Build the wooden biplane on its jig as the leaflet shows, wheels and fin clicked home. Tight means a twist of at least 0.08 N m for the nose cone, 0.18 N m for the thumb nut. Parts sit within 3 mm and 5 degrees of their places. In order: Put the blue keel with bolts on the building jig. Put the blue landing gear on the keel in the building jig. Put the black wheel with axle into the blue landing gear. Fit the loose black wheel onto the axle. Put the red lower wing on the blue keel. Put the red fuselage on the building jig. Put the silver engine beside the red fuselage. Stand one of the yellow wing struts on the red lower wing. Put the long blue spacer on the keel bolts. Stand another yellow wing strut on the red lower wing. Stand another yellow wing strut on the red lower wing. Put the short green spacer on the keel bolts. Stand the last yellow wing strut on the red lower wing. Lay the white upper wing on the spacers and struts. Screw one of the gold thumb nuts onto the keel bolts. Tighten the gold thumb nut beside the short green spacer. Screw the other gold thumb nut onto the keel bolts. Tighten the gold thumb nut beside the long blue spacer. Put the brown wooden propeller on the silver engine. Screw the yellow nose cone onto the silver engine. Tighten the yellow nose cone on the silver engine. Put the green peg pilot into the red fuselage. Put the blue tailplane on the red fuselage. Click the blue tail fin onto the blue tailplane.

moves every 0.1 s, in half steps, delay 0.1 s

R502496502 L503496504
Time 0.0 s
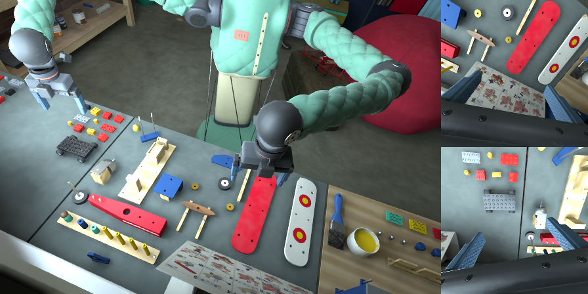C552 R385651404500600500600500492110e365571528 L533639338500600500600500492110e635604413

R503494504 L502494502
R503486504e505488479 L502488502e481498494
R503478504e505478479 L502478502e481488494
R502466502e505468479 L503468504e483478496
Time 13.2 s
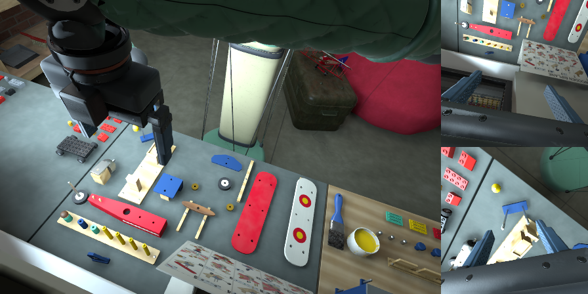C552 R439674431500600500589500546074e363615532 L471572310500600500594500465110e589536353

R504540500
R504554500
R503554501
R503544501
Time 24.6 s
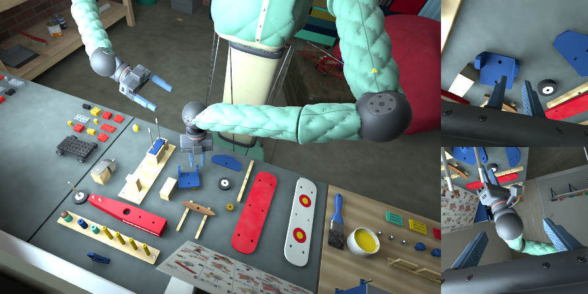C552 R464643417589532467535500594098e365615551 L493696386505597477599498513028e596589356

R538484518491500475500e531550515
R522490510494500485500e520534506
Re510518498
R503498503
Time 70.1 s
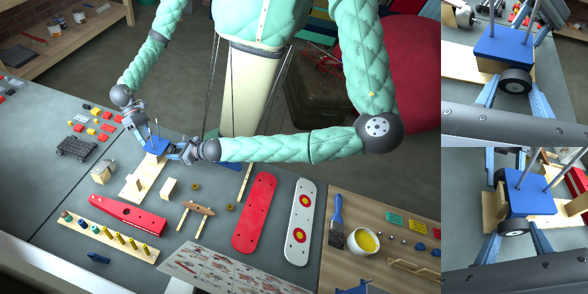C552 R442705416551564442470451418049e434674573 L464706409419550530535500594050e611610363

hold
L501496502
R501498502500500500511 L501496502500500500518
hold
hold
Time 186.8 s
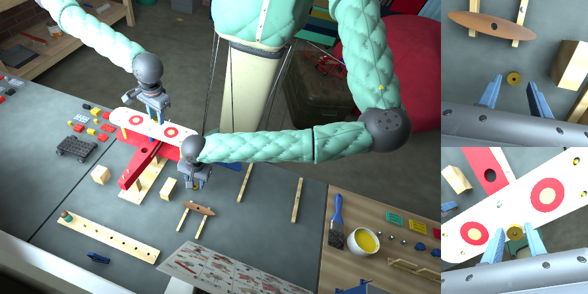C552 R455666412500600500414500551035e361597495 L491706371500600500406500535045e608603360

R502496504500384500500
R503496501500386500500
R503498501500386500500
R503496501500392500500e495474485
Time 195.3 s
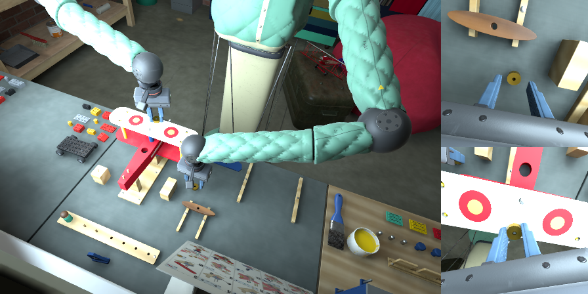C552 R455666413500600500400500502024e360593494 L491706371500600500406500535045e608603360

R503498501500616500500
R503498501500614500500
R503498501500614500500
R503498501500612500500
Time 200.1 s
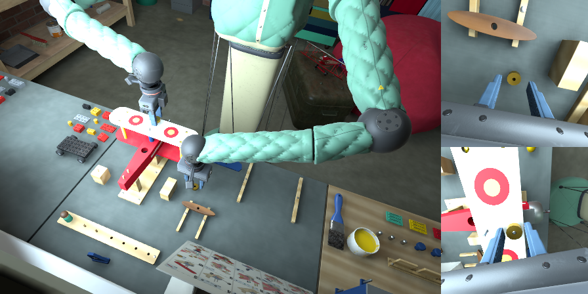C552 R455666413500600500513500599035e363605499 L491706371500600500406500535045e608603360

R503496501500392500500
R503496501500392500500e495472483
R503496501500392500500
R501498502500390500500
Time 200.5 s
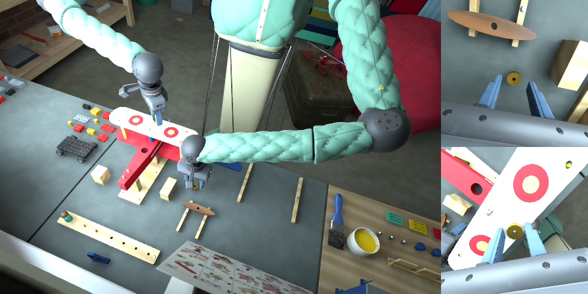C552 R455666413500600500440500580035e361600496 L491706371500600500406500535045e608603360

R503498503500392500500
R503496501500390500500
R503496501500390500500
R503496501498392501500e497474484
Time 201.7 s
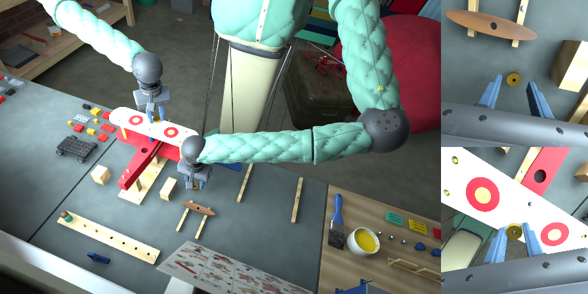C552 R454666413500600500407500464025e360590493 L492708372500600500406500535045e608603361

R503498501500596500500 L503524501
R502498504500614500500 L503512501
R503498503498614501500 L503502501
R503496503500616500500e509524500
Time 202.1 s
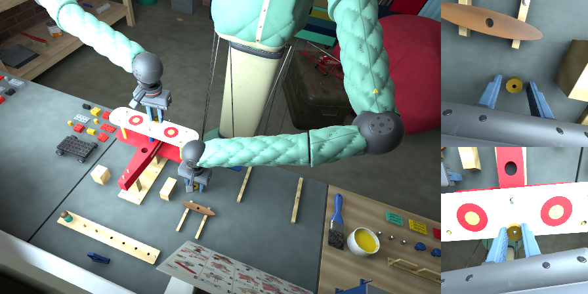C552 R455666413500600500405500531024e360595494 L492713372500600500406500535045e607607362

R503496501500614500500
R503496501500616500500
R503496501500614500500
R503496501500614500500
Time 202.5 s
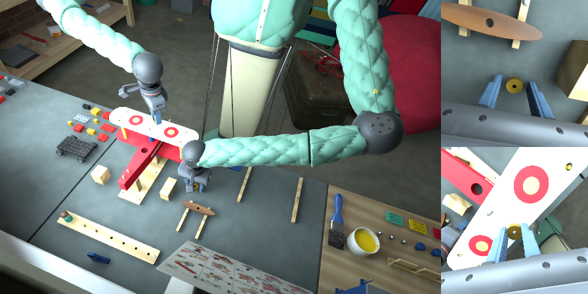C552 R455666413500600500457500590024e361600496 L492713372500600500406500535045e608607362

R503496501500614500500
R504496500500614500500e510526502
R504496500500614500500
R503496501500616500500
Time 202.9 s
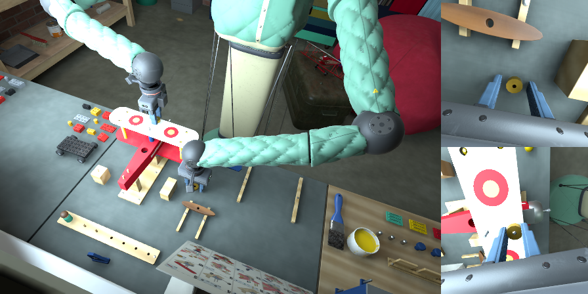C552 R455666413500600500535500594024e363605499 L492713372500600500406500535045e608607362

R503496501500618500500
R503496501500614500500
R503496501500614500500e512530503
R503496501500618500500
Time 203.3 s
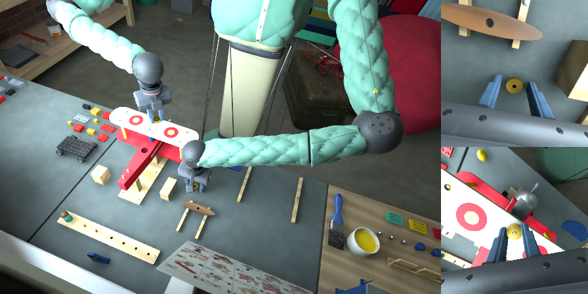C552 R455666413500600500593500537024e365612501 L492713372500600500406500535045e607607362

R503496501500616500500
R503496501500614500500
R503496501500618500500
R503496501500616500500e519534505
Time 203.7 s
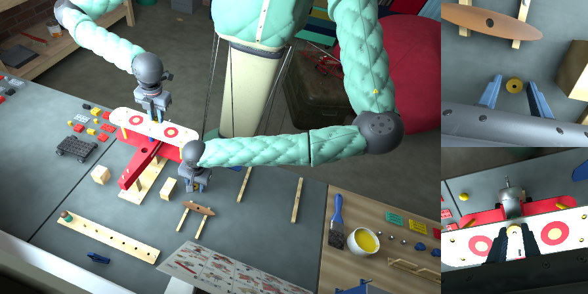C552 R455666413500600500591500459024e368618503 L492713372500600500406500535045e608607362

R503496501500610500500
R503496501500574500500
hold
hold
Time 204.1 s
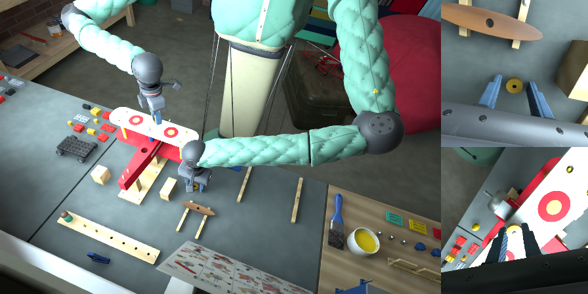C552 R455666413500600500551500414025e371624505 L492713372500600500406500535045e607607362

hold
R503496501498530501500
R503496501500552500500
R503496501500542500500
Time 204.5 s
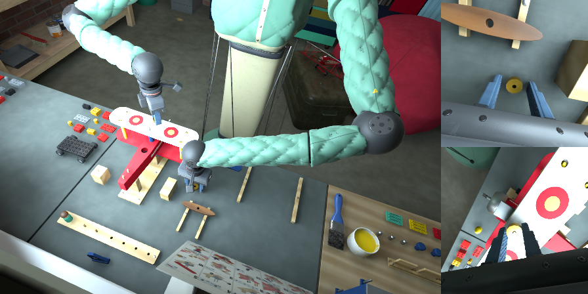C552 R455666413500600500540500408026e371625506 L492713372500600500406500535045e607607362

R503498501501520502500
hold
hold
R503498501500500500517 L503498501500500500460
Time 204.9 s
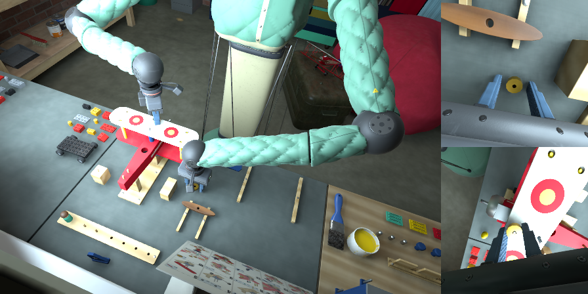C552 R455666413500600500527500404026e373628506 L492713372500600500406500535045e607607362

L501498502500500500460
L501498502500500500460
L503496501500500500465
hold
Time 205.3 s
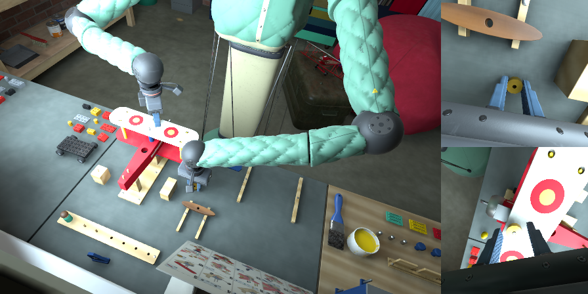C552 R455666413500600500527500404043e373628506 L492713372500600500406500535024e607607362

hold
R503492503
R504474505500496500500
R509456505500490500500 L501498502
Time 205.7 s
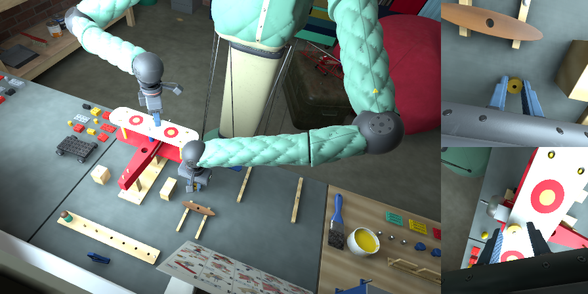C552 R455665413500600500527500404043e373628506 L492713372500600500406500535024e607607362

R518456512500478500500
R528466518500468500500 L503492501
R532476523500462500500 L503464501
R533482525500460500500e498488481 L503432501e503466488
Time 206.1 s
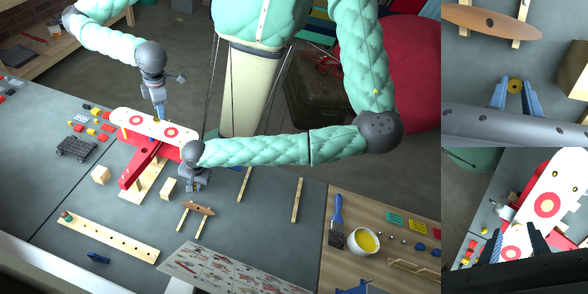C552 R458658415500600500543500410043e372625504 L492712372500600500406500535024e607607362

R531488521500460500500 L503404501e508452483
R528492518500462500500 L501390502500498500500e510448483
R528496520500462500500 L501386502500492500500e511450484
R532496523500460500500 L501382502502484499500e509450485
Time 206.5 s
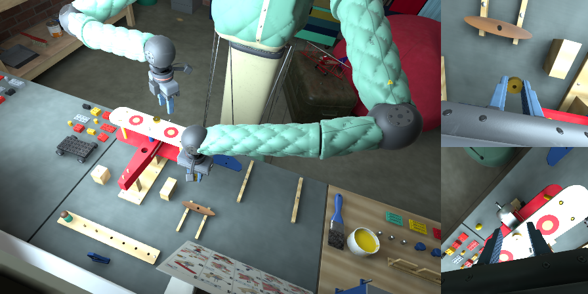C552 R463656419500600500564500423043e371623501 L492696372500600500406500534024e610598359

R533496525500460500500 L500384504502480499500e503452488
R535498524500462500500 L491388508500480500500e495458489
R535502524500462500500 L470400522500476500500e469466489
R535506526500460500500 L450416539500474500500
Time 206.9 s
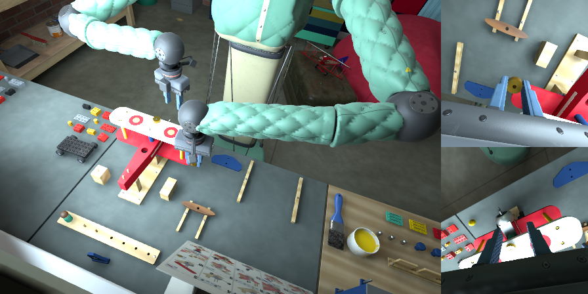C552 R470656424500600500585500447043e372623499 L490670373500600500402500521024e613587356

R535510524500460500500 L427444554500474500500
R532514523500462500500 L415472561500476500500
R528514520500462500500 L409490566502478499500
R523512518500462500500 L411494565500480500500e393518510
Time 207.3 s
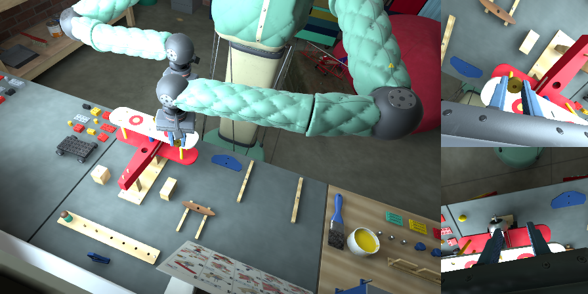C552 R477659429500600500596500473043e373624496 L475660384500600500400500502024e598585355

R522514516501460502500 L410496568500480500500e393518514
R523516514501460502500 L412496564499480503500e397520519
R523522514500460500500 L424496557501484502500e410520519
R522524515500462500500 L444496542500488500500
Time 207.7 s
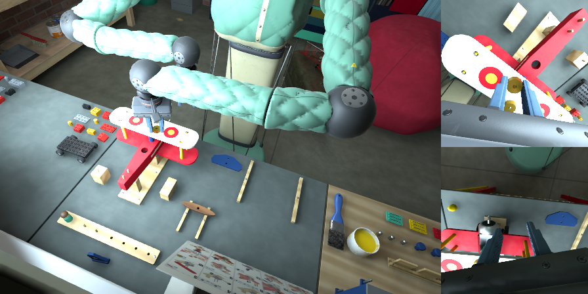C552 R480662431500600500600500498043e374625494 L458660395500600500401500490024e577588357

R522526516500462500500 L468496527500492500500
R524526516500462500500
R524526516500462500500
R524526516500462500500
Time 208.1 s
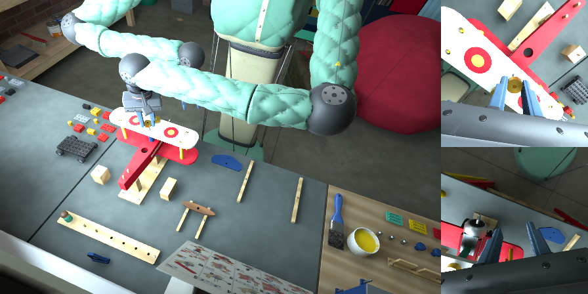C552 R485668434500600500596500529043e375626492 L450660401500600500401500483024e568590360

R522528516500462500500
R521528517500460500500
R521528517500460500500e502494488
R522526516500460500500
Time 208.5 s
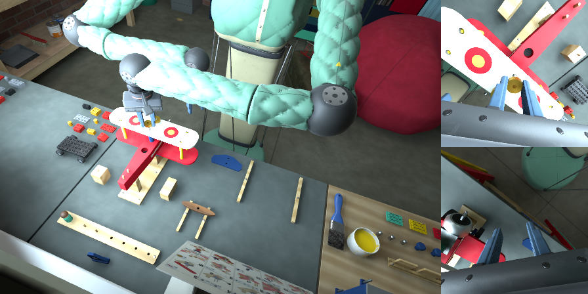C552 R489675438500600500584500554043e377627491 L450660401500600500401500484024e568590360

R523526514500462500500
R523526514500462500500
R522528516500460500500
R522528516500460500500
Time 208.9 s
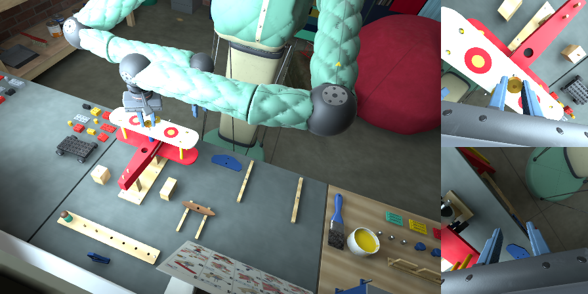C552 R493681440500600500566500575043e378628488 L450660401500600500401500484024e568590360

R522528516500462500500
R522526515500464500500
R517522514501468502500
R516516511500474500500
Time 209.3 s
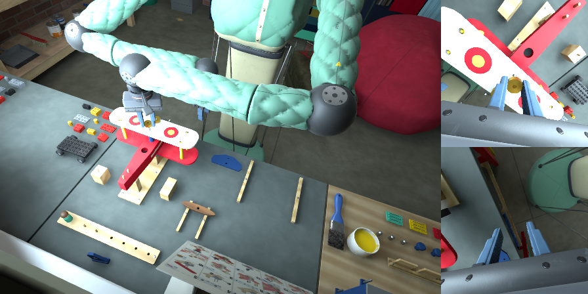C552 R497687443500600500544500590043e380629486 L450660401500600500401500484024e568590360

R511508506500484500500
hold
hold
hold
L503504501
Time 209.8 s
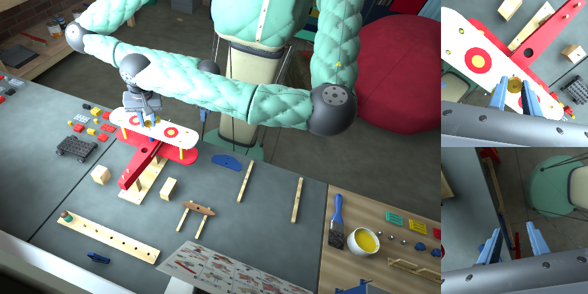C552 R499688444500600500535500594043e381629484 L450660401500600500401500484024e568590360

L504508500498502501500
L505510502
L503508503
L503508501
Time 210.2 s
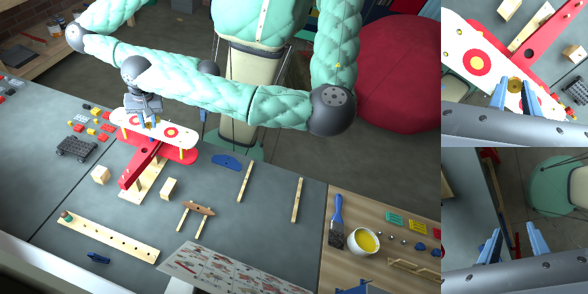C552 R499688444500600500535500594043e381629484 L450662401500600500401500484024e568590360

L503506501
L503502501
hold
hold
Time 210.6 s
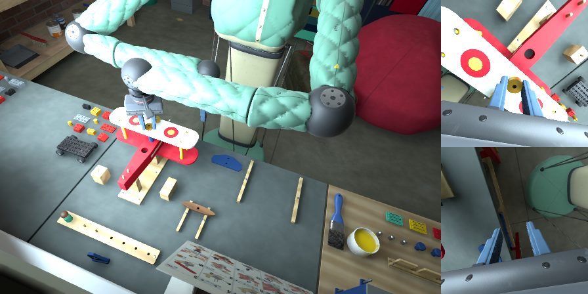C552 R499688444500600500535500594043e381629484 L450663401500600500401500484024e568592360

L503502501
L503508501
L503510501
L503506501501502502500
L503502501501512502500
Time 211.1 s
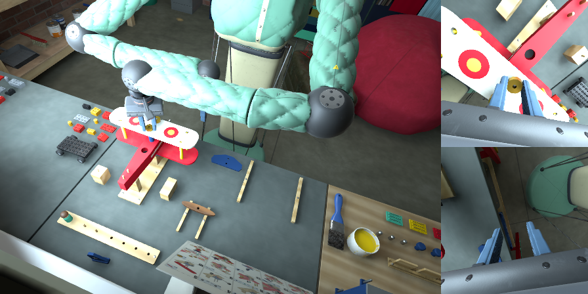C552 R499688444500600500535500594043e381629484 L450665401500600500401500484024e568592360

L503500501500530500500
L503500501500566500500
L503500501500598500500
R501498502 L503500501500616500500
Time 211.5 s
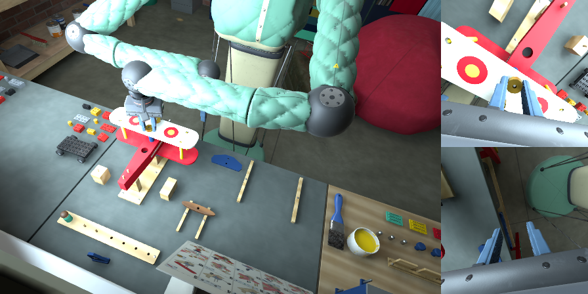C552 R499688444500600500535500594043e381629484 L450665401500600500400500507024e568591360

L503500501500616500500
L503500503500620500500e489470496
L503500503500616500500
L503500501500618500500
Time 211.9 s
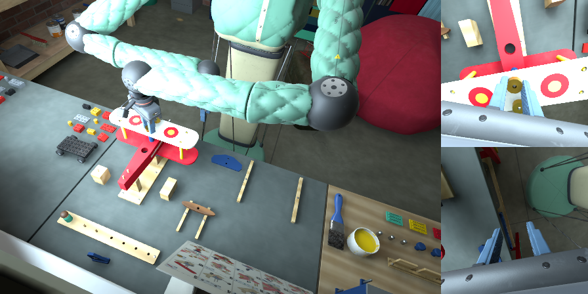C552 R498688444500600500535500594043e381629484 L450665401500600500437500577024e566584359

L503500501500618500500
L503500501500616500500e488474498
L503500501500620500500
L503500501500616500500
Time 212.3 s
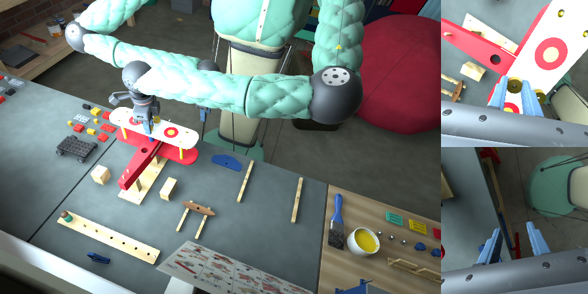C552 R498688444500600500535500594043e381629484 L450665401500600500515500599024e564578358

L503500501500618500500
L503500501500616500500
L503500501500616500500
L503500501500618500500e486482502
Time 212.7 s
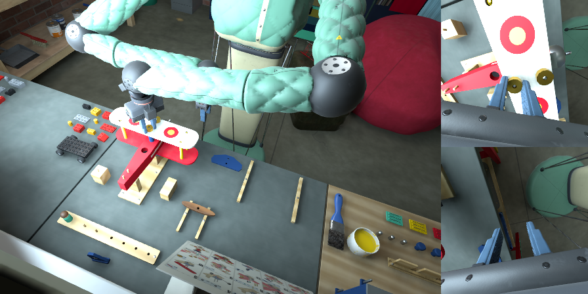C552 R498688444500600500535500594043e381629484 L450665401500600500583500556024e562572358

L503500501500618500500
L503500501500618500500
L503500501500618500500
L503500501498616501500e490486502
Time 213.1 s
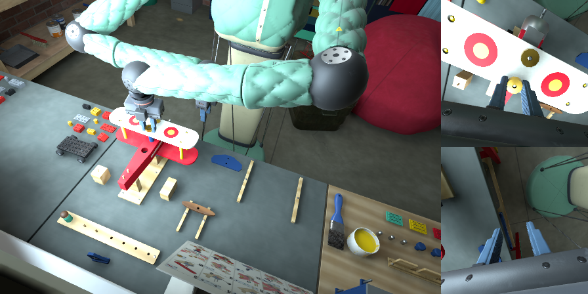C552 R498688444500600500535500594043e381629484 L450665401500600500599500487024e561568358

L503500501498618501500
L503500501500616500500
L503500501500618500500
L503500501498616501500
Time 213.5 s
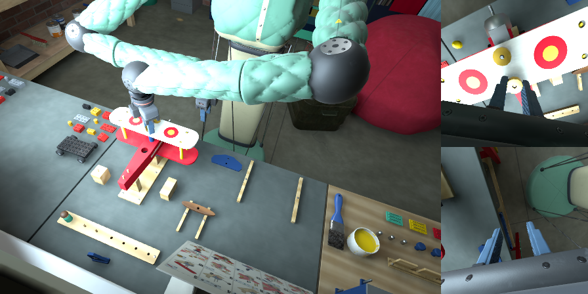C552 R498688444500600500535500594043e381628484 L450666401500600500557500418024e559564358

L503500501498608501500
L503500501500572500500
L503500501500528500500
hold
